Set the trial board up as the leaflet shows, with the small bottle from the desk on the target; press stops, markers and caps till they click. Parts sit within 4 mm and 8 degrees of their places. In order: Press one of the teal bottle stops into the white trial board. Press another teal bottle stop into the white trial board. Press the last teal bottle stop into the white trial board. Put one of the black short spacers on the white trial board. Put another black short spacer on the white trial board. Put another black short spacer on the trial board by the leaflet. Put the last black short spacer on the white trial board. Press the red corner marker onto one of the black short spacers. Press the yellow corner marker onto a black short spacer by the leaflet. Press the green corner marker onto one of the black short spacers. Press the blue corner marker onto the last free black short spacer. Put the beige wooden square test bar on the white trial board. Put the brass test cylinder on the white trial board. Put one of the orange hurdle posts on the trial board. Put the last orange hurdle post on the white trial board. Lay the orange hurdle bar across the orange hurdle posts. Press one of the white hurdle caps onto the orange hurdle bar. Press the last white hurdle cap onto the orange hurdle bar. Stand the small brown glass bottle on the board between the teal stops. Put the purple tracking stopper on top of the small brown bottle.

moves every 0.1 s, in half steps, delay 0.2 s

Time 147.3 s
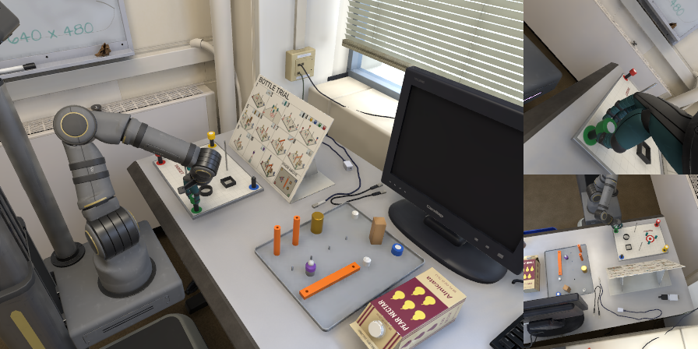C536 R446685471500600500446500584020t513523604i520554605m504556605e392606443

hold
R502496499t502518494i499491497m500490496
R502498499t499500500i500499500m500499500
Rt500499500i500501500m500501500
R502500499t500499500i500501500m500502500
Rt500499500i500502500m500502500
Rt500498500i500502500m500502500
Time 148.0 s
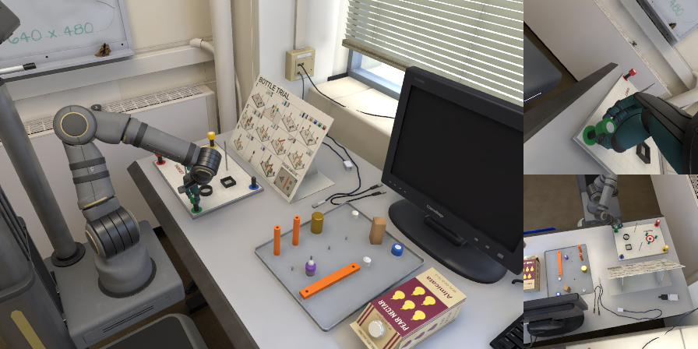C536 R446684471500600500447500585023t512521605i520556606m504558606e392606443

Rt500492500i499508500m500508500
Rt500493500m501507500
Rt500495500i500505500m501504500
R502496500t500499500m501499500
R504478499e491506504
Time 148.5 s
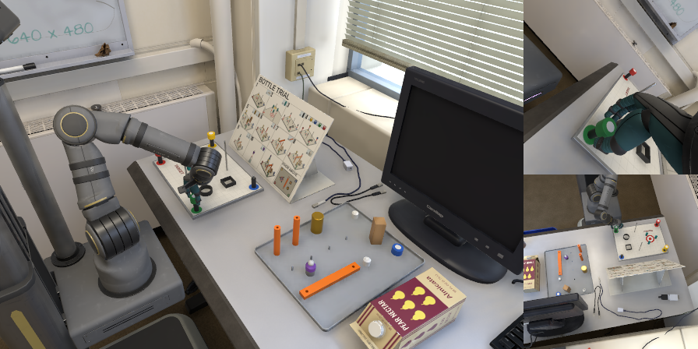C536 R446684471500600500447500585038t512515604i520564606m504566606e392606443

R511460498500502500500e489506504
R534454494500514500500e505500503
R562458490500526500500e531492501
R586468485500534502500e551488500
R596478486500538500500e560488498
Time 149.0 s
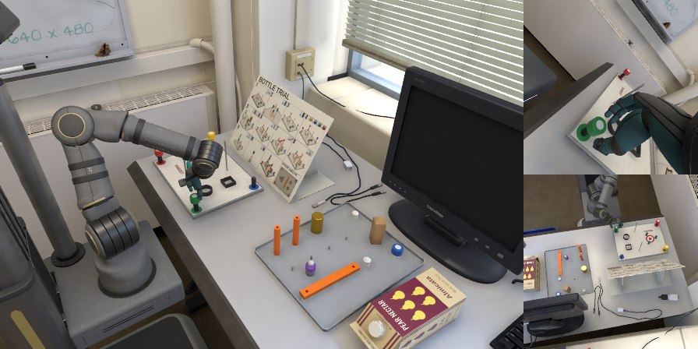C536 R450678470501600500451500587037t512514604i520564606m505564606e391606443

R596484486500538500500e561488496
R588488486500536498500e555490494
R566502489500526498500e542496496
R543514492500516498500e531500499
R521516497500508500500
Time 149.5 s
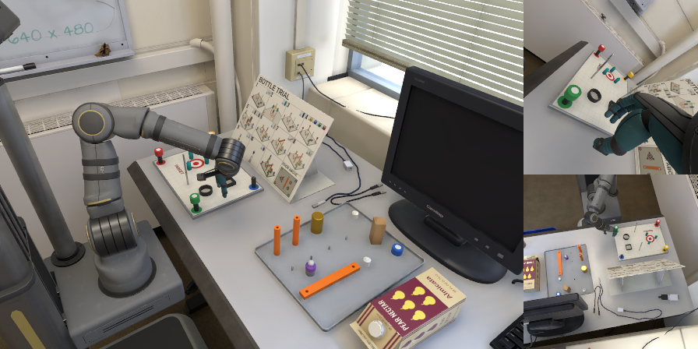C536 R471673467500600500478500598037t512514604i520564606m505564606e404604443

R509508498
hold
hold
R500498500
R500492500e498492500
R500480500e500480500
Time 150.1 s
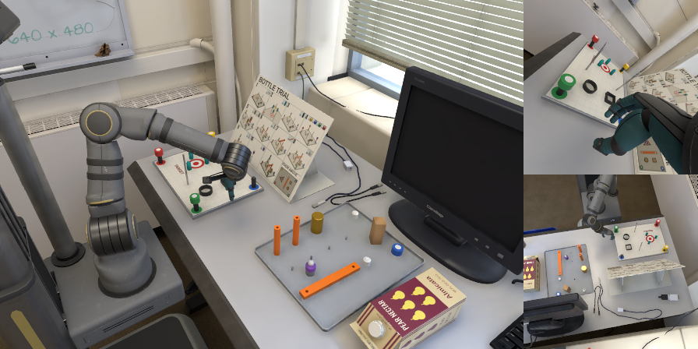C536 R475675466500600500483500599037t512514604i520564606m505564606e408603443

R502464499e500464500
R502450499e499454498
R502440499e497450497
R500444500e496452499
R500450500e498454500
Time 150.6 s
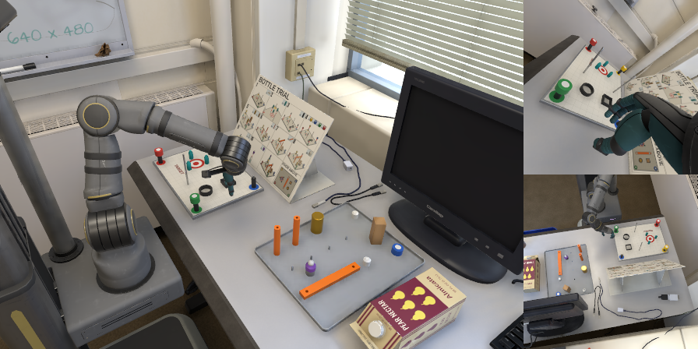C536 R475669466500600500483500599037t512514604i520564606m505564606e408598442

R500454500e500454500
R502454499e500452500
R502452499e500452500
R502452500e500452500
R500452500e500452500
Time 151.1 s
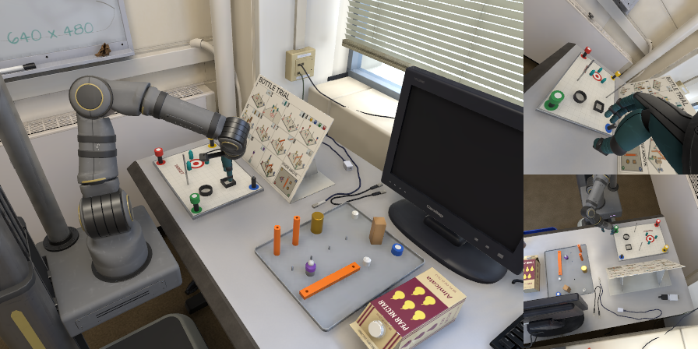C536 R475657466500600500483500599037t512514604i520564606m505564606e408587442

R500452500e500452500
R502458499e502452500
R502470499e503458503
hold
hold
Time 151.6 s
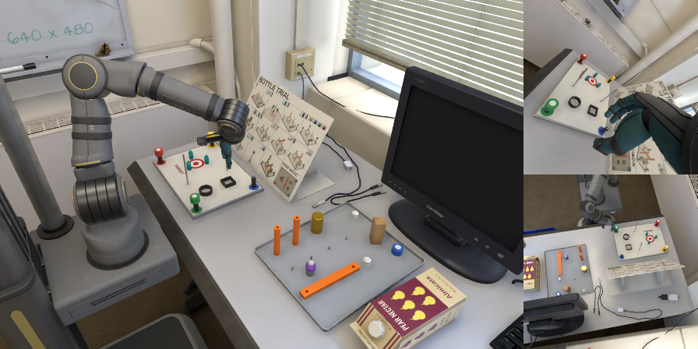C536 R475646466500600500483500599037t512514604i520564606m505564606e408575442

hold
hold
hold
B501499500
B503491500
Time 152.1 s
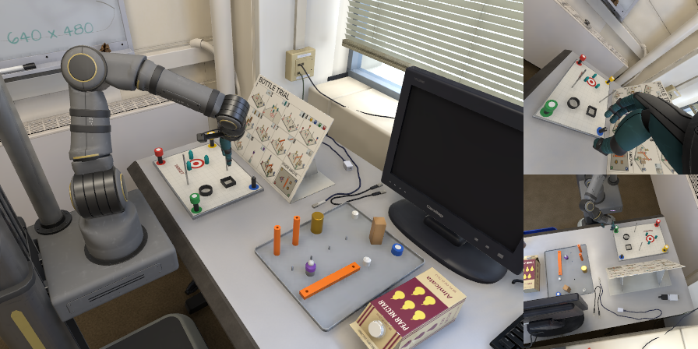C536 R475644466500600500483500599037t512514604i520564606m505564606e408572443

B508477500
B514463500
B518453500
B520448499
B520448499
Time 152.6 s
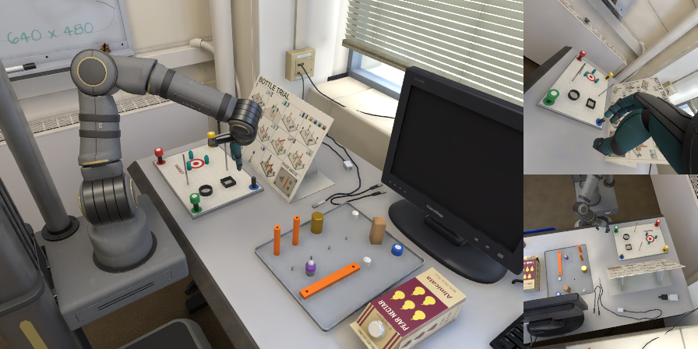C536 R484644459500600500483500599037t512514604i520564606m505564606e416572437

B518453500
B514462500
B509475500
hold
hold
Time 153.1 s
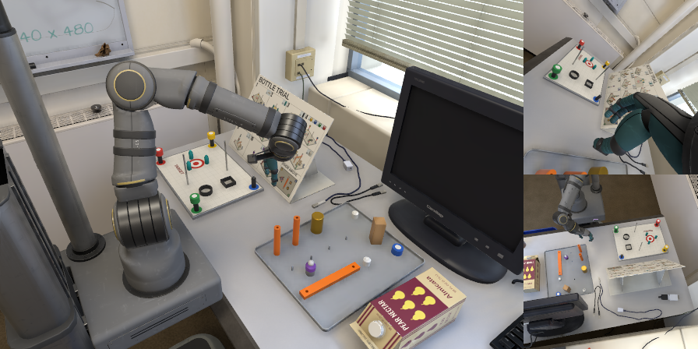C536 R505644443500600500483500599037t512514604i520564606m505564606e437572420

hold
hold
hold
hold
hold
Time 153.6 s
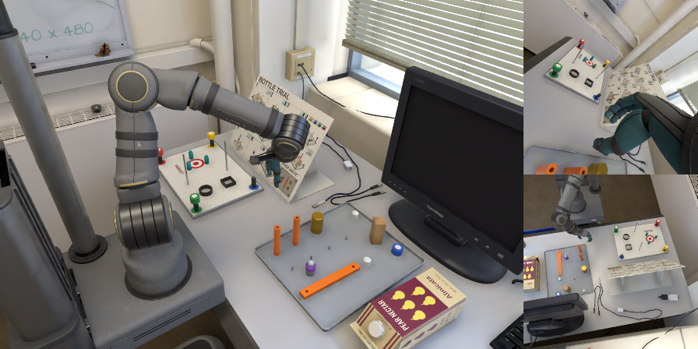C536 R506644442500600500483500599037t512514604i520564606m505564606e440572419

Re502492482
Re507480452
Re513472429
Re516474422
Re518480424
Re518486430
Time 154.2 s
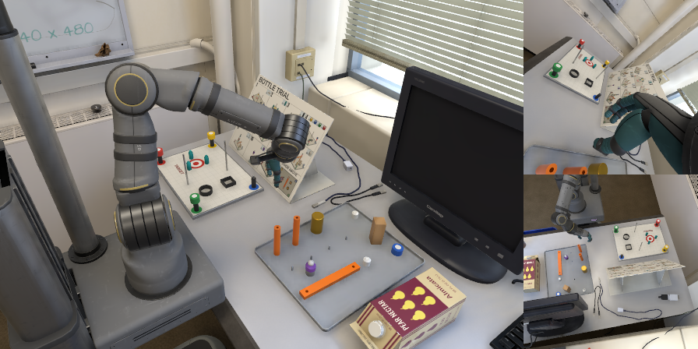C536 R506644442500600500483500599037t512514604i520564606m505564606e441569412

Re518492443
R515496495500506500500
R535494492500514500500
R563500484500526500500e559508415
R587512477502534500500e576518411
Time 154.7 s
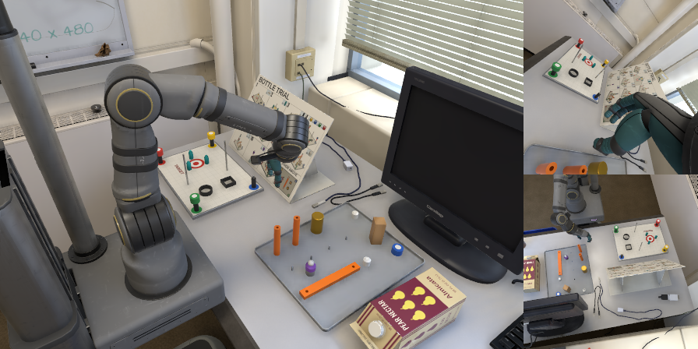C536 R507644442500600500486500599037t512514604i520564606m505564606e445566396

R605528473502540500500e580526428
R610538470500544498500e575530452
R611544466499546498500
R609548464499546498500
R609550464500544498500
